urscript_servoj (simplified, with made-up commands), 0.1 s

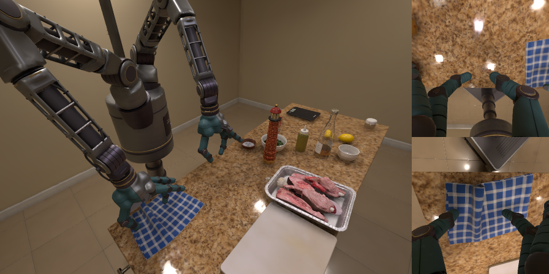R joints 110 36 37 127 -59 18 -73, 173 -605 956, 14 15 -98, 69 70 20, 123, tips 0 -76 231, 37 164 206, 0 75 235, -37 164 207. L joints -53 64 -7 100 -16 27 109, 469 -334 1050, 7 -6 -100, -70 -71 -1, 50, tips 0 41 232, 37 -164 207, 0 -37 234, -37 -164 207. Torso joints 323. Camera 466 -1155 1679, -4 84 -53, 100 1 -6
right: servoj([1.9254, 0.6369, 0.6486, 2.2083, -1.0214, 0.3086, -1.2658])
right: rq_move(100)
right: set_thumb([0.000, -0.076, 0.231])
right: set_index([0.037, 0.164, 0.206])
right: set_middle([0.000, 0.075, 0.235])
right: set_ring([-0.037, 0.164, 0.207])
left: servoj([-0.9310, 1.1131, -0.1278, 1.7481, -0.2764, 0.4766, 1.8993])
left: rq_move(192)
left: set_thumb([0.000, 0.041, 0.232])
left: set_index([0.037, -0.164, 0.207])
left: set_middle([0.000, -0.037, 0.234])
left: set_ring([-0.037, -0.164, 0.207])
set_torso([0.323])

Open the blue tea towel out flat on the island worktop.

right: servoj([1.9703, 0.6645, 0.6705, 2.1843, -1.0084, 0.3202, -1.3221])
right: rq_move(97)
right: set_thumb([0.000, -0.078, 0.232])
right: set_index([0.037, 0.165, 0.206])
right: set_ring([-0.037, 0.164, 0.206])
left: servoj([-0.9323, 1.1147, -0.1281, 1.7449, -0.2758, 0.4799, 1.9003])
left: set_middle([0.000, -0.037, 0.235])
left: set_ring([-0.037, -0.164, 0.206])
